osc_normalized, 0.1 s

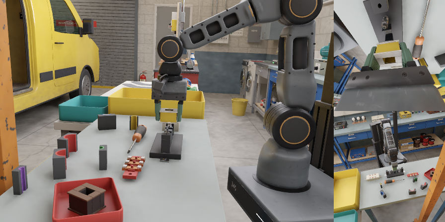R 383 -84 96, -1 0 -100, 97 -25 -1, 49. Base. Camera 535 723 298, -17 -96 -22, -98 17 4

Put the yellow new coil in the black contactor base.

[0.000, 0.002, -0.031, 0.000, 0.000, 0.000, 0.12, 0.000, 0.000, 0.000]
